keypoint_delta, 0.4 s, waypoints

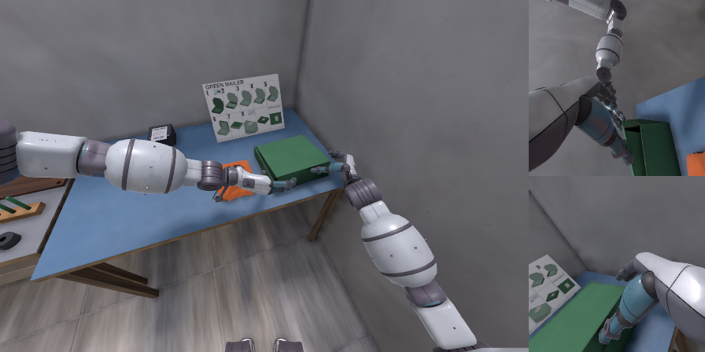R 265 553 545, -56 50 66, 73 -7 68, 118, tips 22 -13 152, 29 119 156, 6 131 155. L 46 537 436, 62 45 65, -78 22 59, 118, tips 21 9 153, 30 -129 154, 6 -130 154. Base. Head 0 50. Camera 1456, 0 77 64, 100 0 0

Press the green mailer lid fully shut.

R485452512510521495523523493t500500500i500510497m500500500 L473481494497501503504499497t501505499i500499500m500500500 B500500500
